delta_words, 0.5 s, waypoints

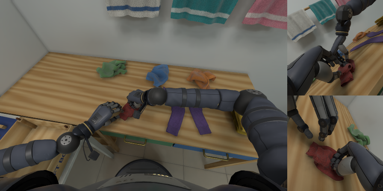R -52 553 323, -8 100 5, -78 -9 62, 0, tips 16 42 122, 21 54 125, 4 55 125, -12 51 122, -28 53 109. L -116 504 255, 44 74 51, -47 67 -57, 20, tips 15 -29 125, 21 -64 125, 3 -64 125, -13 -65 122, -27 -67 109. Base. Head 0 54. Camera 1357, 0 81 58, 100 0 0

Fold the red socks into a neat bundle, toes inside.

R up 4 tipaway 0 open 1t500499501i500501500m500500500r500500500l500499500 L right 0 close 1t500500500m500501500r500500500l500500500
